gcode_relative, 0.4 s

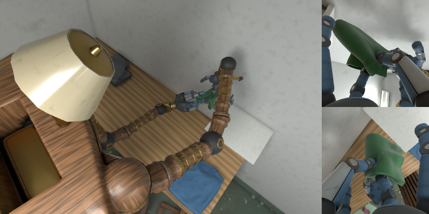R 858 -18 1390, 10 2 -99, -98 -17 -10, 5, tips 0 -14 179, 116 0 177, -2 11 184, -115 0 178. L 800 30 1308, 88 -41 23, 35 90 25, 6, tips 0 13 180, 117 0 177, 0 -13 181, -116 0 177. Base. Camera 69 -375 2520, 34 36 -87, 80 -60 6

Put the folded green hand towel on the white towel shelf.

T1 G91 G1 X-7.7 Y42.1 Z0.5 A0.3 B0.0 C2.6 S0.4
T2 G91 G1 X-9.6 Y39.8 Z0.2 A0.1 B-0.3 C3.0 S0.0
T2 M100 (index) -1.9 0.0 0.5
M100 (base) 6.6 0.7 -2.9
